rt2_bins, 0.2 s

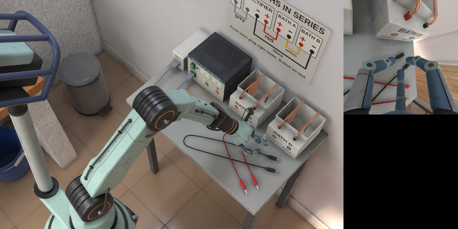R 574 -227 913, 42 -61 -67, -53 -77 37, 27, tips 0 -21 147, 19 11 146, -19 11 146. Base. Camera -132 -551 2391, 33 39 -86, 71 -70 -4

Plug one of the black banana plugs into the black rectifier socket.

0 130 115 115 129 128 120 205 128 128 128 128 128 128 128 128 128 128 128 128
